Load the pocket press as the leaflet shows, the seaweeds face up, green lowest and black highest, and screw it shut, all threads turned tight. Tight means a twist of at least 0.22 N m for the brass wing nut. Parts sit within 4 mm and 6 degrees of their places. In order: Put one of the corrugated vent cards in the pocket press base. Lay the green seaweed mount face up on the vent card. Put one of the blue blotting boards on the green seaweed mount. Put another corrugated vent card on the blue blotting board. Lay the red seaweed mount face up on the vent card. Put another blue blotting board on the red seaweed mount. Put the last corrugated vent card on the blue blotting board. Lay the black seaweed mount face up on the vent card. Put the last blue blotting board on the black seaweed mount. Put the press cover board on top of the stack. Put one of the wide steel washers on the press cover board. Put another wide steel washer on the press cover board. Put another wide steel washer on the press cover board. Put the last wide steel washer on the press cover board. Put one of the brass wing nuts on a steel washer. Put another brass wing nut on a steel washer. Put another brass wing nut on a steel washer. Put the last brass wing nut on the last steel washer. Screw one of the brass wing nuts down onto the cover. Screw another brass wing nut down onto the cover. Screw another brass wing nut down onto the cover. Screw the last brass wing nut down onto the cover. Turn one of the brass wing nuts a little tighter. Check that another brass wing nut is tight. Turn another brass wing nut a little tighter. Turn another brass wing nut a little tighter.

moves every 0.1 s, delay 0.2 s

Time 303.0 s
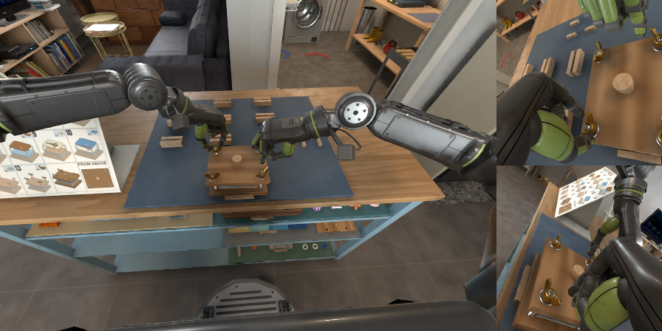C551 R511591329470595501406470515000t521543581i518545624m506544575r490540566l478539560e614563293 L477593348501600501421501438013t514473624i515434625m506457573r490459562l478460556e394538292 E496551

R516496494498507484500 L496485499499499500500r500500502l501500501
R509498496499504491500 L490487499499508500500
L483492498500515501500l500500501
L480495498500519501500r500501501
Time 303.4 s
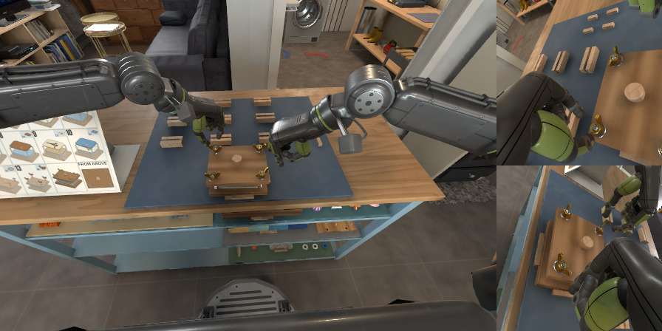C551 R522589326500600500404500528000t521544580i518548625m506544575r490540566l478539560e614551293 L475587348501600500426501433012t515472624i515434625m506457574r490459565l479461559e393534290 E496551

L480496498499519500500
L484498498499516500500
R500499499 L488498498500512500500
L493498498500507500500e499500499
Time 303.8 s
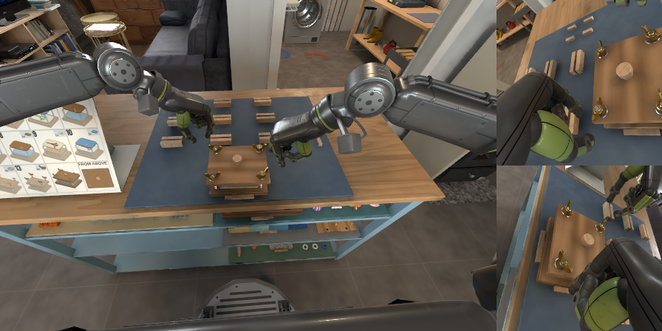C551 R522589326500600500404500528000t521544580i518548625m506544575r490540566l478539560e615551293 L468586347500600499412500452012t515472624i515434625m506457574r490460566l478461559e390538288 E496551

L498498499500503500500
L500499499
hold
hold
